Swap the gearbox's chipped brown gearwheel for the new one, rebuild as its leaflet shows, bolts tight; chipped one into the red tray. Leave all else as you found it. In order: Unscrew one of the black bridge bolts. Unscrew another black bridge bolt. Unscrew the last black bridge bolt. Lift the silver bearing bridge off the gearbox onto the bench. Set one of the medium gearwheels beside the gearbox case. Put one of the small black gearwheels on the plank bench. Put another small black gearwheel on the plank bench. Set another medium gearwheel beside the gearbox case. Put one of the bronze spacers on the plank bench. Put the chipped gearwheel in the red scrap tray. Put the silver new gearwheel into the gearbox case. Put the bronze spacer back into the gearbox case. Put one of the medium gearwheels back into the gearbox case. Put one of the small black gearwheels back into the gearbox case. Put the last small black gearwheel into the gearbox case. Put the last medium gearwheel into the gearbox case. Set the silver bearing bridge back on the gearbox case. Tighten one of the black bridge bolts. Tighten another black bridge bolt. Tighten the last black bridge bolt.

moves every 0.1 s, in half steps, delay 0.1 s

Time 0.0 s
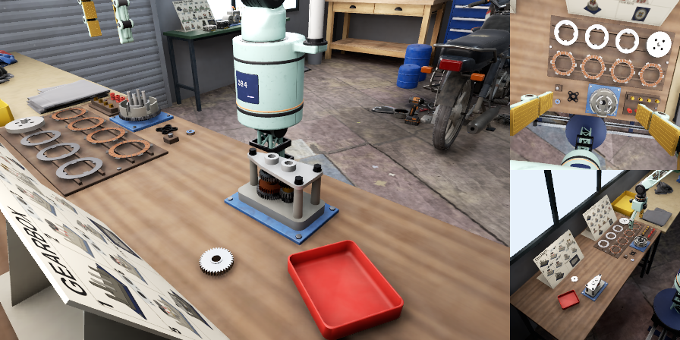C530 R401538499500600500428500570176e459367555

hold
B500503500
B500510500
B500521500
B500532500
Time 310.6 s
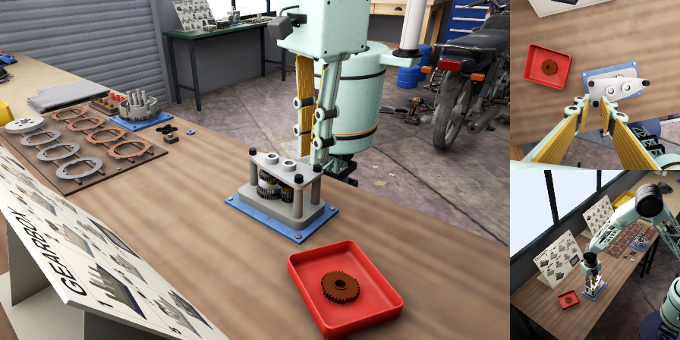C530 R525567380501600500449500586025e543387447

R490500491500418500500
R492500491498418500500
R490500491498416500500
R490500491498416502500
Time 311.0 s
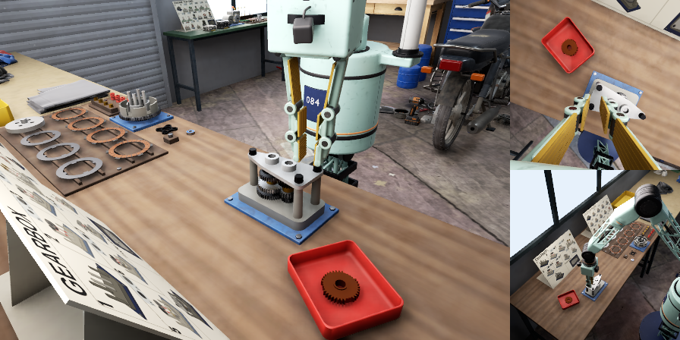C530 R523567379501600500409501542025e542388447

R490502489500416502500
R492502491500418500500
R492502491500418500500
R493502493500418500500
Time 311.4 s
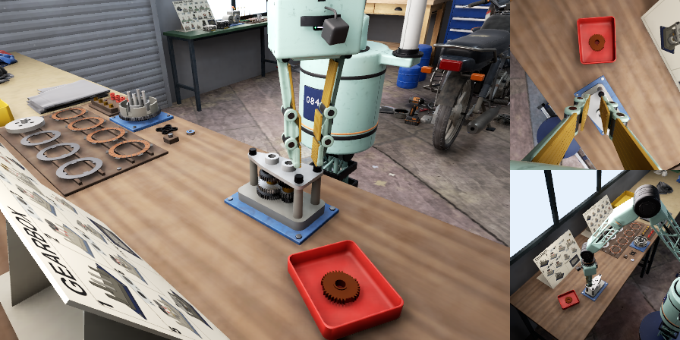C530 R521567377500600500402500483025e541389446

R493502493500416500500
R493502493498416500500
R495502493498418500500
R495502493498418500500
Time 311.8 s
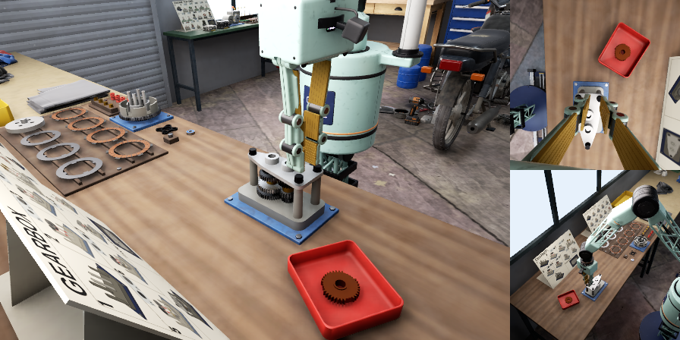C530 R520567375500600500429501430025e540390445

R495504495500416500500
R495504497500416500500
R495506495500416500500
R495506497498418500500
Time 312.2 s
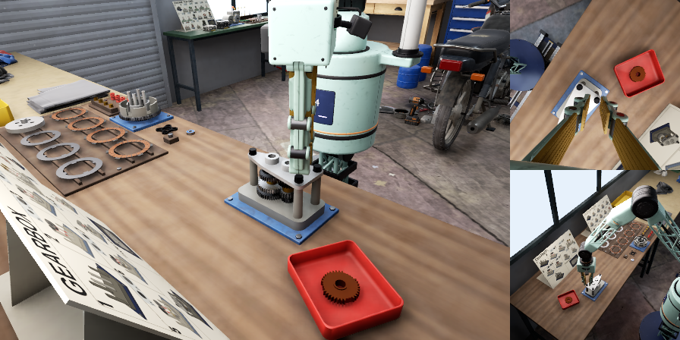C530 R519568374501600500481500402025e540391444

R497506496498418500500
R498506498500418500500
R498508498500416502500
R500516500500416500500
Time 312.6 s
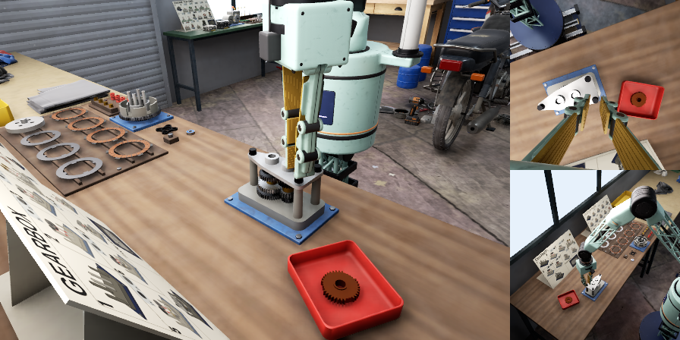C530 R518569373500600500540500408025e539392443

R502522500498416500475
R500522500500438500500
R500510500500470500500
R500500500
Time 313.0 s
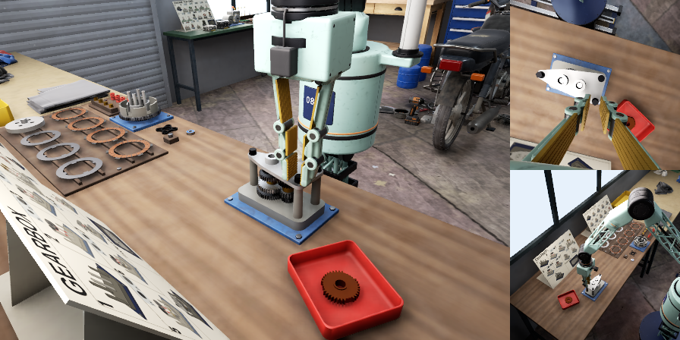C530 R518573373500600500582500443018e539394440

hold
hold
hold
R498500500500506500500
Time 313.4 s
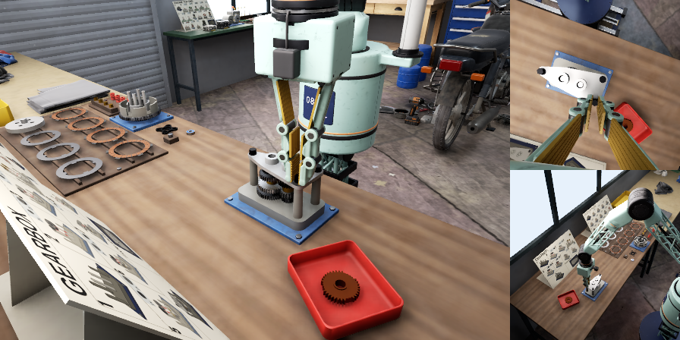C530 R518573373500600500584500446012e539394440

R498500500500536500500
R498502500500566500500
R500502500500584500500
R498504500500586500500
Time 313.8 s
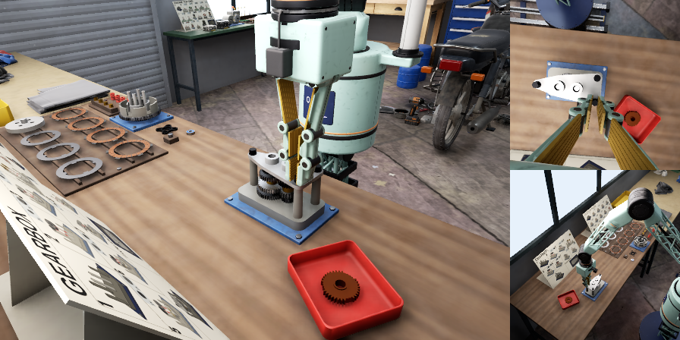C530 R518573373500600500564500423012e539394440

R498504500500586500500
R498504500500586500500
R498504500500588500500
R498504500500586500500
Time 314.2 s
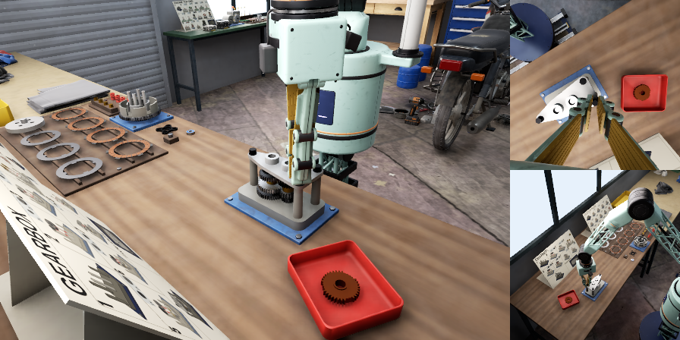C530 R518573373501600500507500400012e538394440

R498504500500586500500
R498504500500588502500
R498504500502588500500
R498504502502586500500
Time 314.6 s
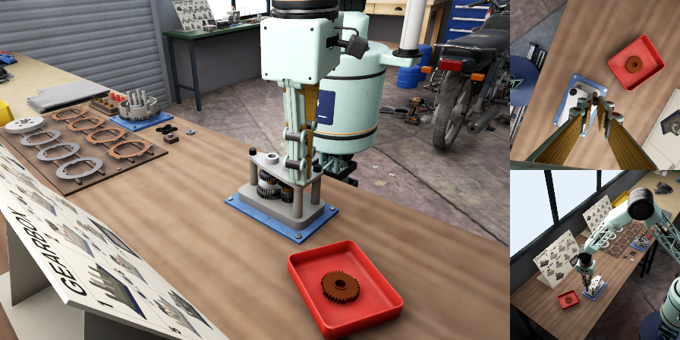C530 R518573373500600500447500415012e539394440

R498504502500586500500
R498504502500586502500
R498504502500588500500
R498504502502588500500
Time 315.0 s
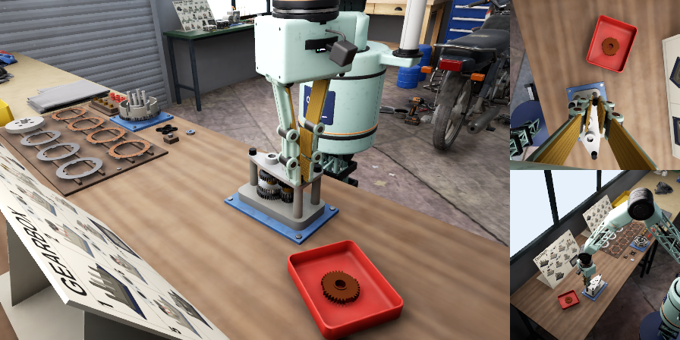C530 R518573373500600499408500461012e539394440

R498504502502586500500
R498504502502586500500
R498504502500588500500
R500504502500588500500
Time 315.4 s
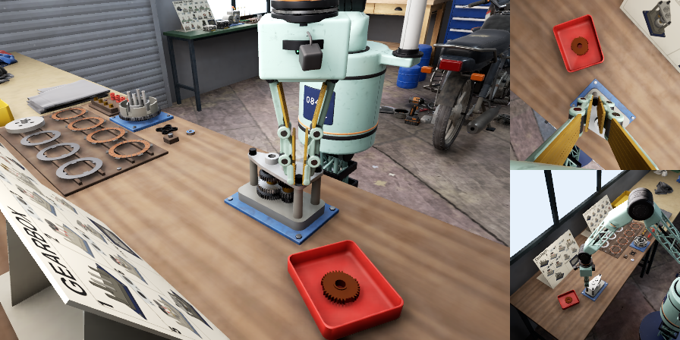C530 R518573373500600500402500522012e539394440

R500504502500586500500
R500504502500586500500
R500504502502586500500
R500504502502588500500
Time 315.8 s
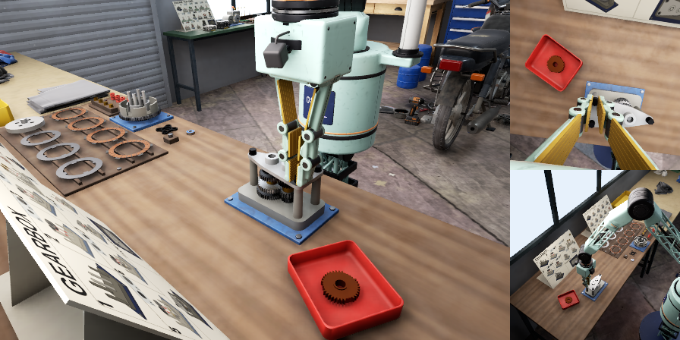C530 R518573373500600499433500574012e539394440

R500502502500588500500
R500502502500586500500
R500502502500586498500
R500502502500586498500
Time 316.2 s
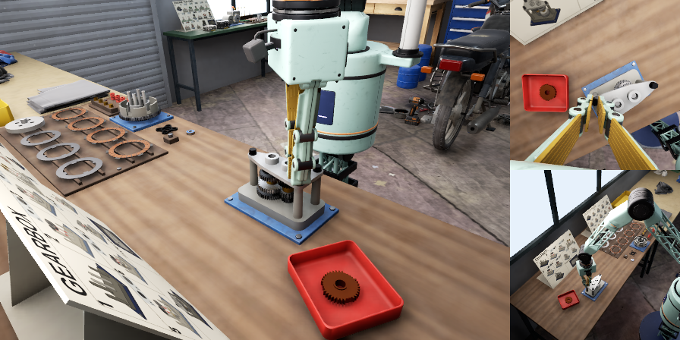C530 R518573373500600500489500599012e539394440

R500502502500586500500
R500502500502586500500
R500502500502586500500
R500502500500586500500
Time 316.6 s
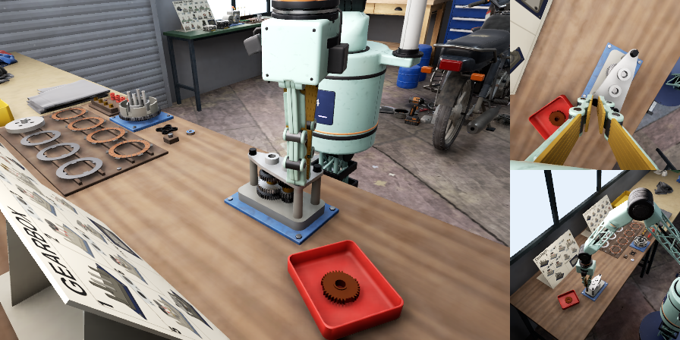C530 R518573373500600500549500587012e539394440

R500502500500586500500
R500502500500576500510
R500502500500544500500
hold
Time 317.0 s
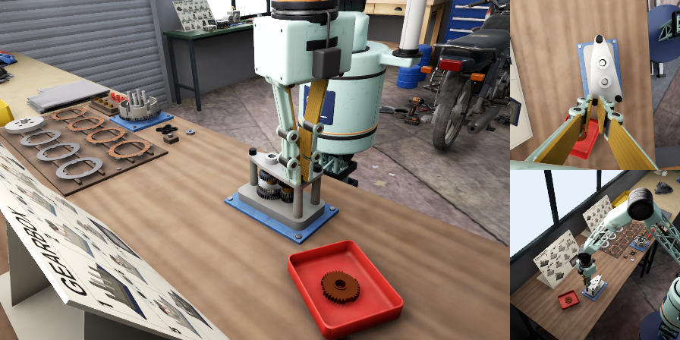C530 R518574373500600500588500547012e539394440

hold
R500500500500490500500
R500500500500460500500
R500500500500428500500
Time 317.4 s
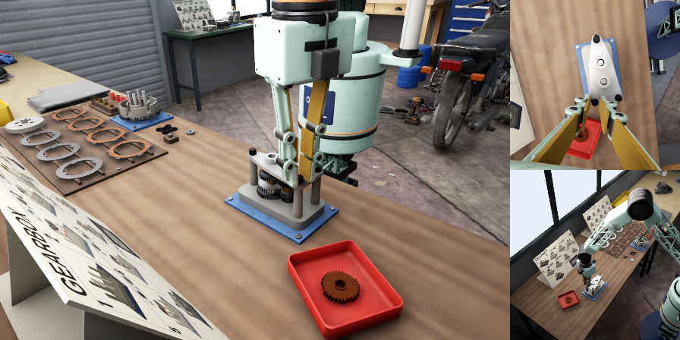C530 R518574373500600500587500550022e539394440

R500500500500414500500
R500500500500414500500
R500500500500414500500
R500500500500414500500
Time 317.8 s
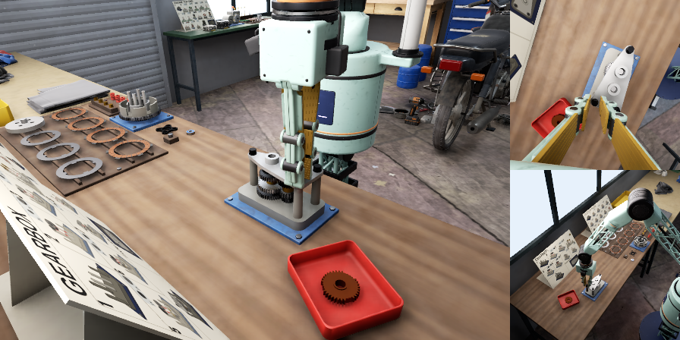C530 R518574373500600500543500590022e539394440

R500498500500414500500
R500500500500414500500
R500500500500414500500
R500500500500416500500
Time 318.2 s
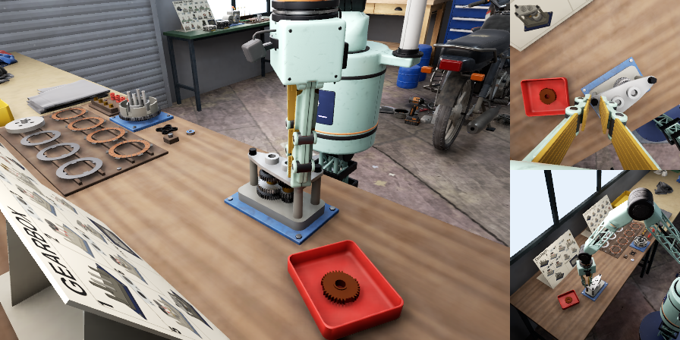C530 R518574373500600500482500598022e539394440

R500500500500416500500
R500500500500414500500
R500500500500414500500
R500500500500414500500
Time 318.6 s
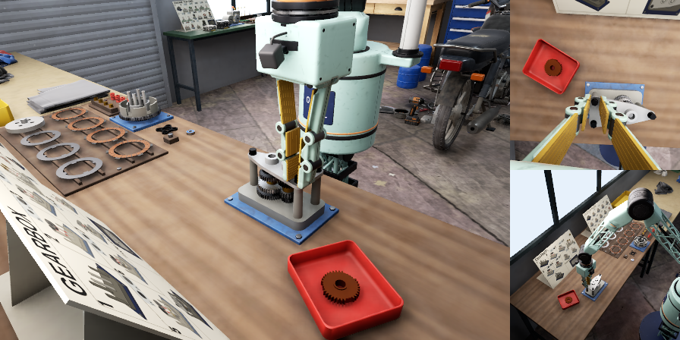C530 R518574373500600500429500570022e539394440

R500498500500414500500
R500500500500416500500
R500500500500416500500
R500500500500414500500
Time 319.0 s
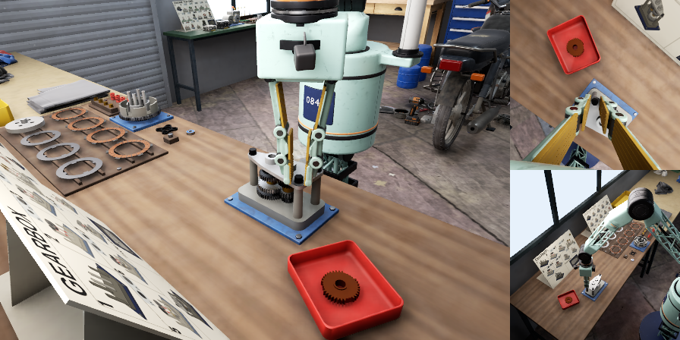C530 R518574373500600500401500516022e538394440

R500500500500414500500
R500500500500414500500
R500500500500414500500
R500500500500416500500
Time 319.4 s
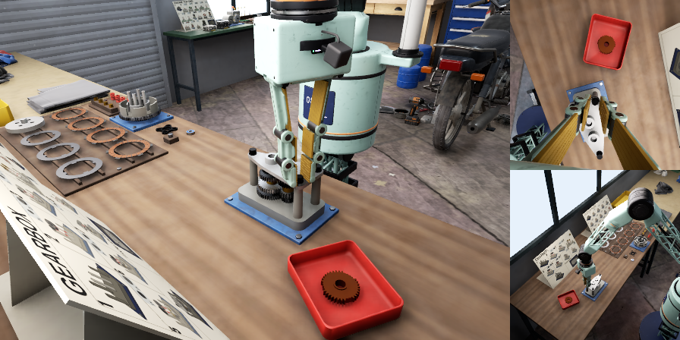C530 R518574373500600500411500455022e538394440

R500500500500416500500
R500500500500414500500
R500500500500414500500
R500500500498414500500
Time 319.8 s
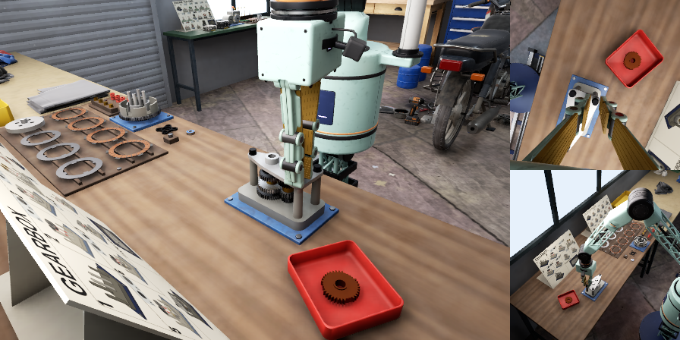C530 R518574373501600500453500412022e538394440

R500500500498416500500
R500500500500416500500
R500498500500414500500
R500500500500414500500
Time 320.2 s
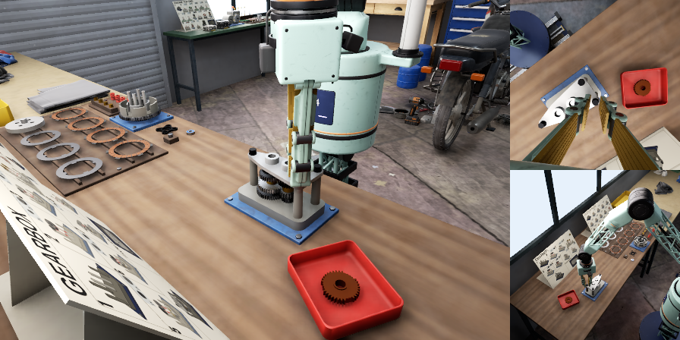C530 R518573373500600500513500401022e538394440

R500500500500414500500
R500500498500414500500
R500500500500416500500
R500500502500432500500
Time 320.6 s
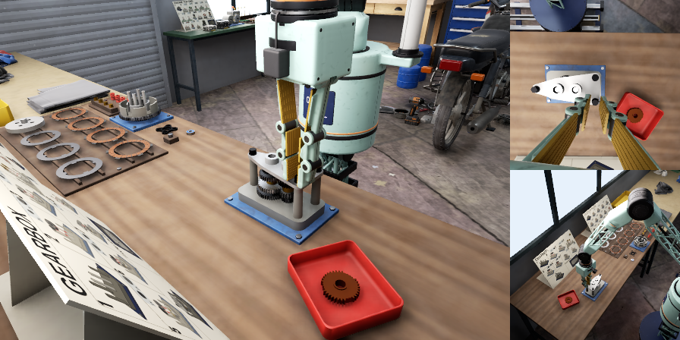C530 R518573373500600500568500427022e538394440

R500500500500462500500
hold
hold
R500500500500502500478
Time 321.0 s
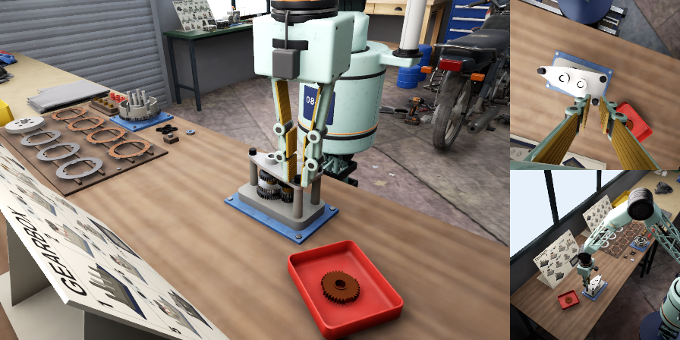C530 R518573373500600500584500446022e539394440

hold
hold
hold
hold
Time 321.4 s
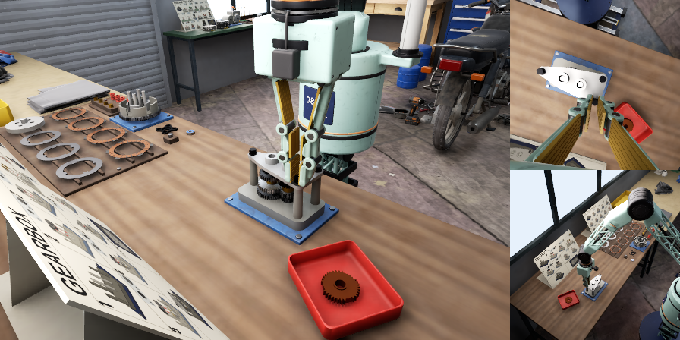C530 R518573373500600500584500446012e539394440

hold
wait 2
R500500500500534500500
R500500500500568500500
R500500500500586500500
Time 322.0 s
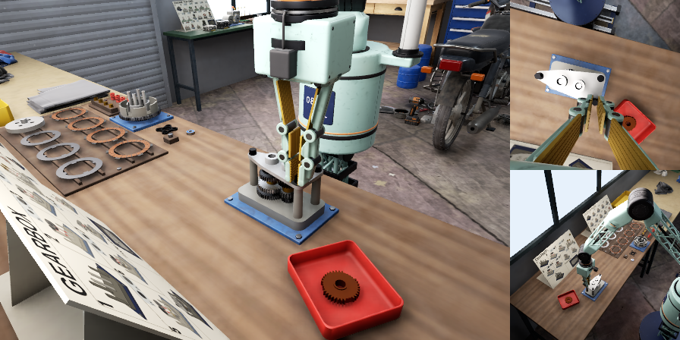C530 R518573373500600500574500433012e538394440

R500500500500586500500
R500500500500586500500
R500500500500584500500
R500500500500586500500
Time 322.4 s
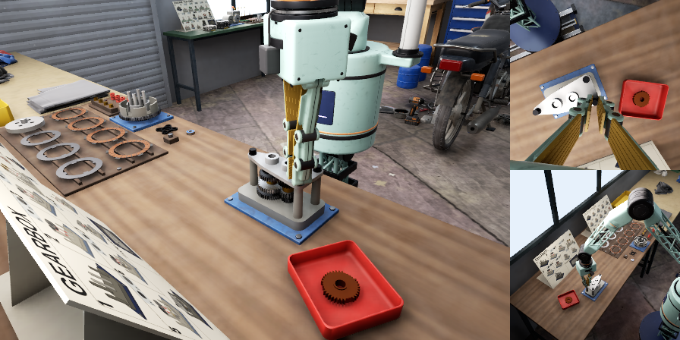C530 R518573373500600500521500402012e538394440

R500500500500586500500
R500500500500586500500
R500500500500586500500
R500500500500584500500
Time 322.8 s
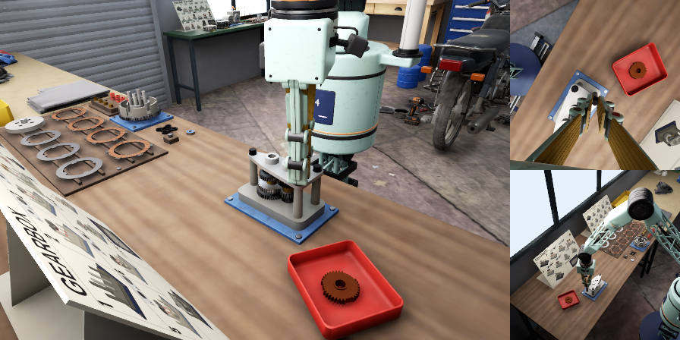C530 R518573373500600500461500408012e539394440

R500500500500584500500
R500500500500586500500
R500500500500586500500
R500500500500586500500
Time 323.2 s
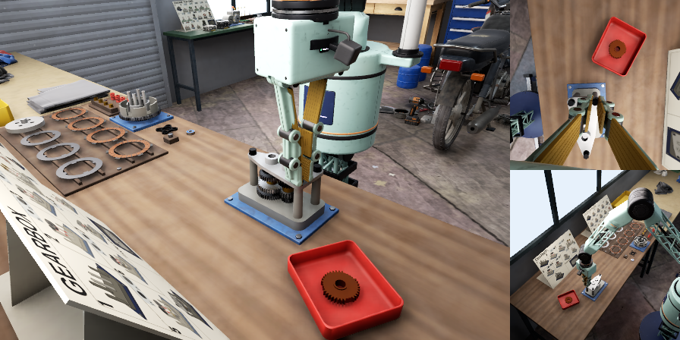C530 R518573373500600500415500448012e539394440

R500500500500586500500
R500500500500586500500
R500500500500586500500
R498500500500586498500
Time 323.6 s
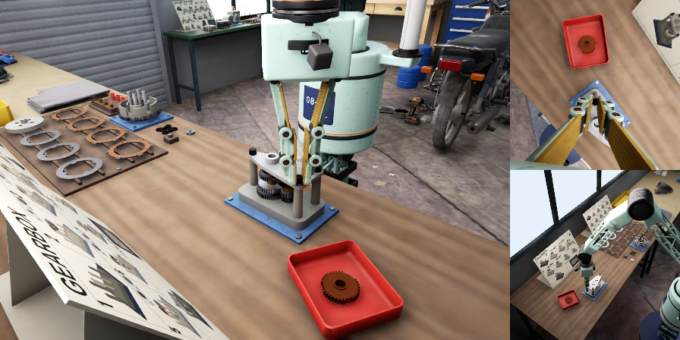C530 R518573373500600500400500507012e539394440

R500500500500586498500
R500500500500584500500
R500500500500584500500
R500500502500586500500
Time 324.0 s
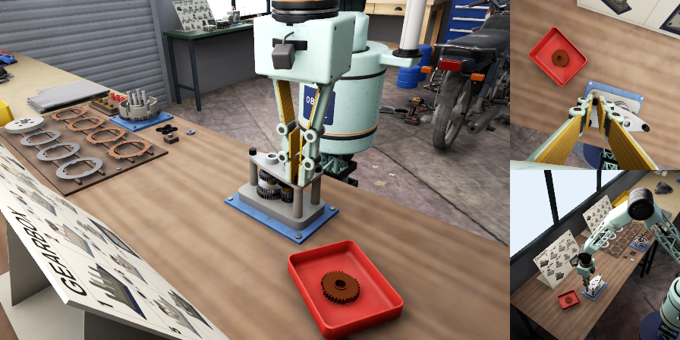C530 R518573373500600500423500563012e539394440

R500500500500586498500
R500500500502586500500
R500500500500586500500
R500500502500586500500
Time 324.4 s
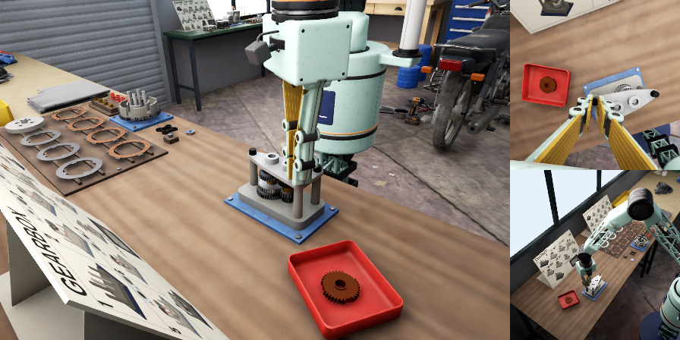C530 R518574373500600500474500597012e539394440

R500500502500586500500
R500500500500586498500
R500500500500584500500
R500500500500584500500
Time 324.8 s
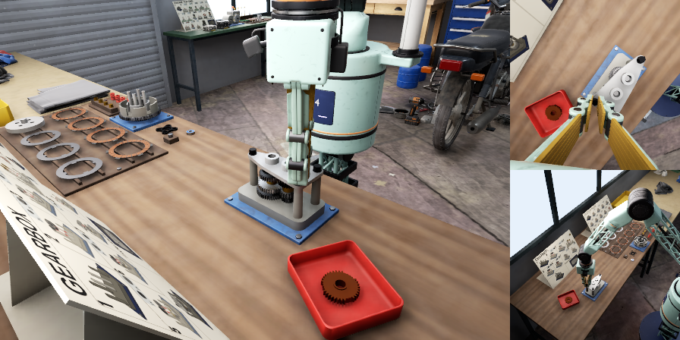C530 R518574373500600500535500594012e539394440

R500500500500586500500
R500500500500586498500
R500500500500576500510
R500500500500544500500
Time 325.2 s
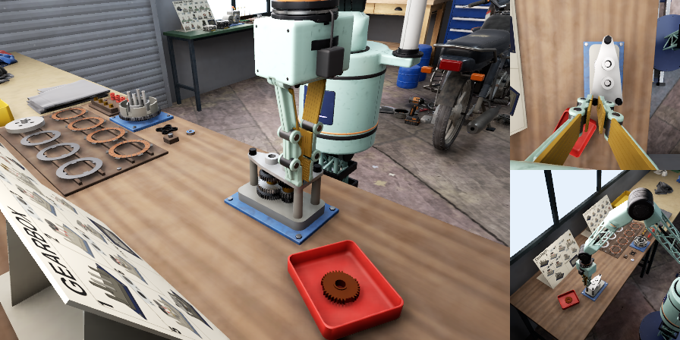C530 R518574373500600500583500556012e539394440

hold
hold
R500500500500500500500
hold
R500500500500490500500
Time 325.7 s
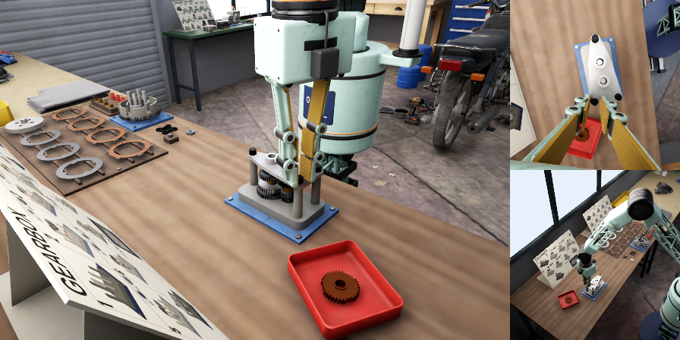C530 R518574373500600500589500545022e539394440

R500500500500458500500
R500500500500428500500
R500500500500416500500
R500500500500414500500
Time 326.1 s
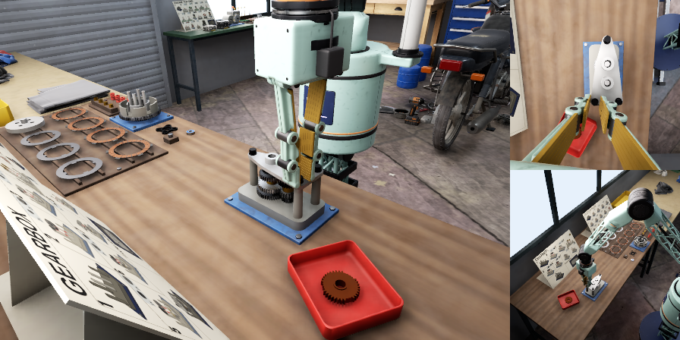C530 R518574373500600500574500567022e539394440

R500500500500414500500
R500500500500414500500
R500500500500414500500
R500500500500414500500
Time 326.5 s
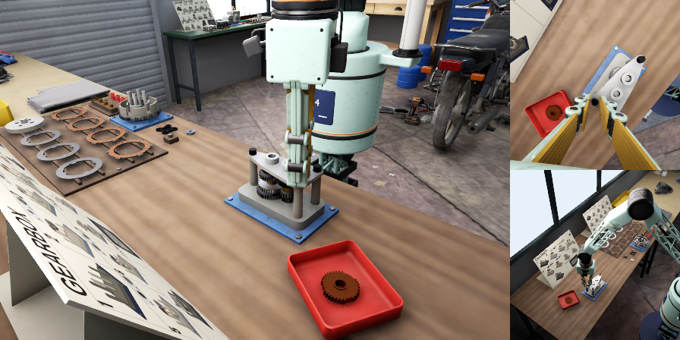C530 R518574373500600500521500598022e539394440

R500500500500414500500
R500500500500416500500
R500500500500416500500
R500500500500414500500
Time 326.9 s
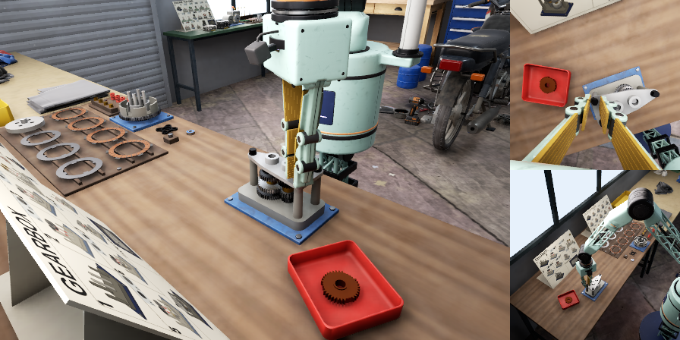C530 R518574373500600500460500592022e539394440

R500500500500414500500
R500500500500414500500
R500500500500416500500
R500500500500414500500
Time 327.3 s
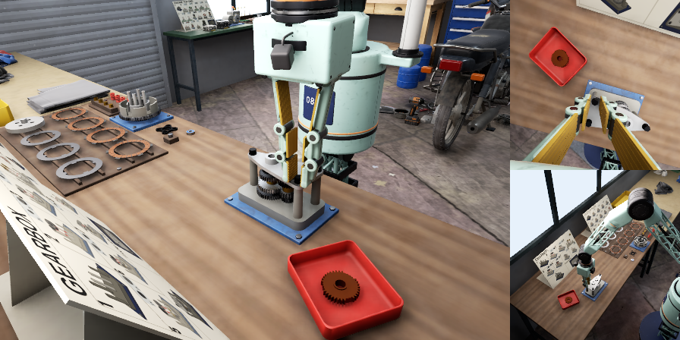C530 R518574373500600500414500552022e538394440

R500500500500414500500
R500500500500414500500
R500500500500414500500
R500500500500416500500
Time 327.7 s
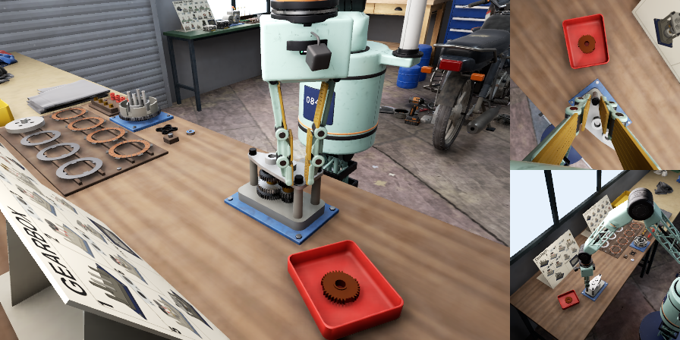C530 R518574373500600500400500492022e538394440

R500500500500416500500
R500500500500414500500
R500500500498414500500
R500500500498414500500
